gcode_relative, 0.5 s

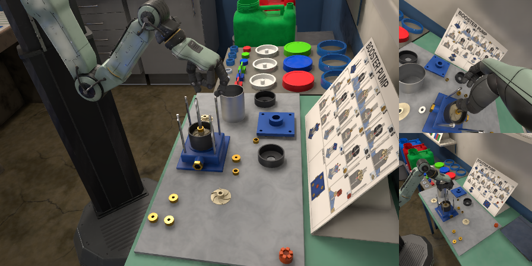R 401 336 1033, 0 0 -100, 78 63 0, 47, tips 19 24 149, 31 90 150, 8 89 149, -13 49 79. Base. Camera 1186 -53 1548, -73 31 -61, 48 87 -13

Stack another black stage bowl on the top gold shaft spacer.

G91 G1 X-37.1 Y109.6 Z-26.9 A-0.2 B0.1 C0.4 S87.3
M100 (thumb) 0.2 -18.2 0.1
M100 (index) 0.0 17.1 0.1
M100 (middle) -0.4 17.8 0.1
